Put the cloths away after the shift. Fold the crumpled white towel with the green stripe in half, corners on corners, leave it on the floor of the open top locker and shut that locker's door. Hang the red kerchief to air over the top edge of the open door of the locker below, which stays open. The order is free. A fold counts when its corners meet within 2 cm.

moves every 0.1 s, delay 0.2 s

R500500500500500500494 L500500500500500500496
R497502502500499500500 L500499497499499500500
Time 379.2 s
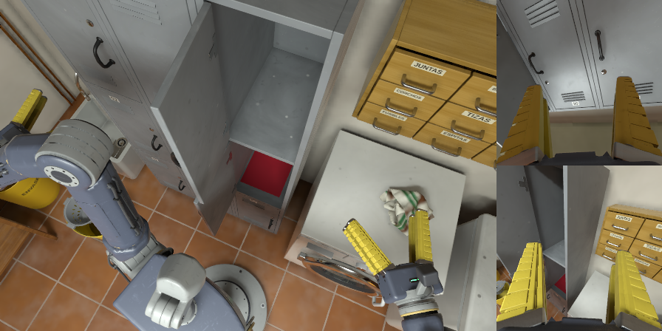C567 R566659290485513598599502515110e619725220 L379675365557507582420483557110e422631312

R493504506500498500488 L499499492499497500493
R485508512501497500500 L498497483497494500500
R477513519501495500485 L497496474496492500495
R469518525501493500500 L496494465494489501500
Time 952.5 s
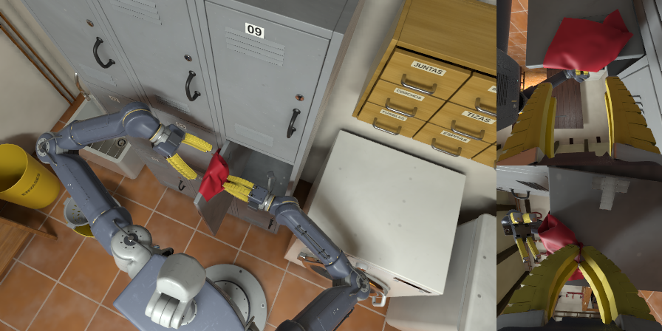C567 R478772351410500544500600500000e587801265 L462741355571564469540500592085e344740373

L509510496500500500500
L504512498
L501513500
L500512500
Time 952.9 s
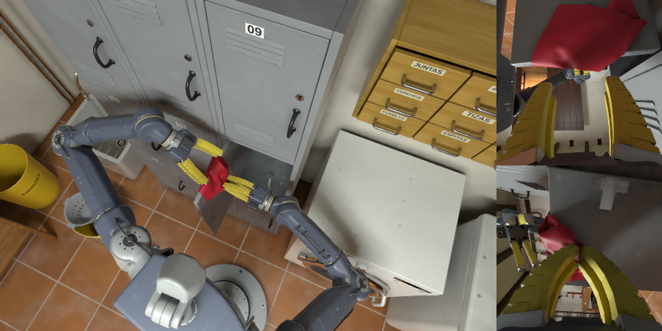C567 R478772351410500544500600500000e587801265 L469744352570564469541500591085e349742376

L500511500
L500510500
L500508500
L500505500
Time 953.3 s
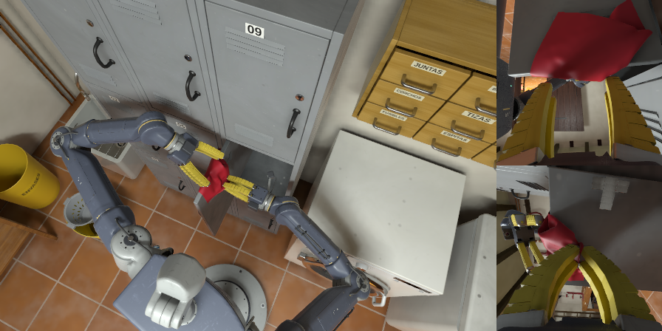C567 R478772351410500544500600500000e587801265 L469749352570564469541500591085e347743375

hold
hold
hold
hold
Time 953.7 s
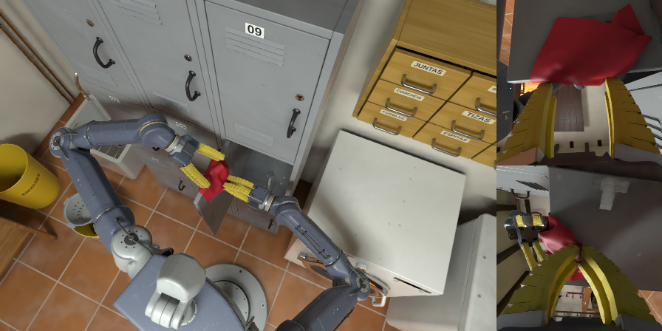C567 R478772351410500544500600500000e587801265 L469751352570564469541500591085e347743375

hold
hold
hold
hold
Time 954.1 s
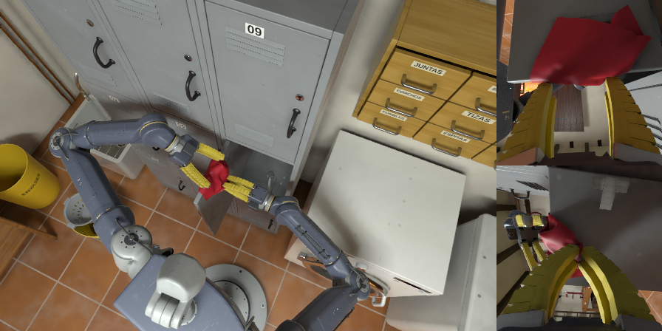C567 R478772351410500544500600500000e587801265 L469751352570564469540500591085e347743375

hold
hold
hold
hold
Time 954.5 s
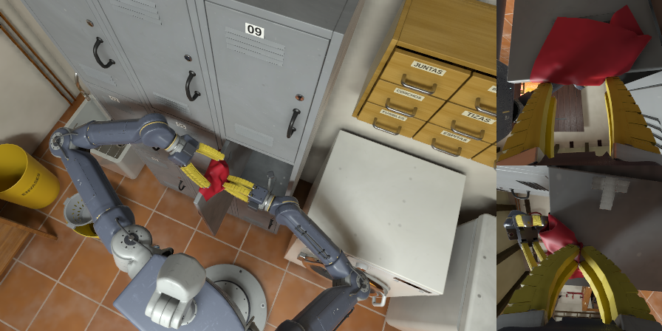C567 R478772351410500544500600500000e587801265 L469751352570564469540500591085e347743375

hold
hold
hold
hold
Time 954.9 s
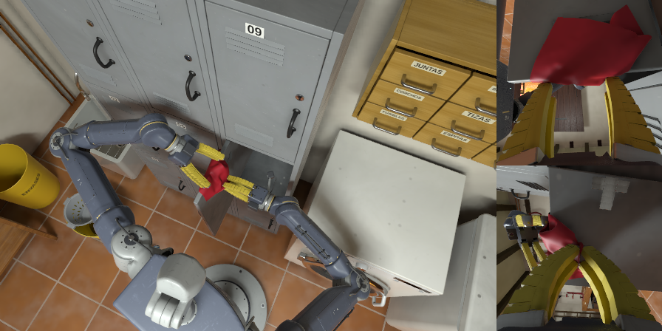C567 R478772351410500544500600500000e587801265 L469751352570564469541500591085e347743375

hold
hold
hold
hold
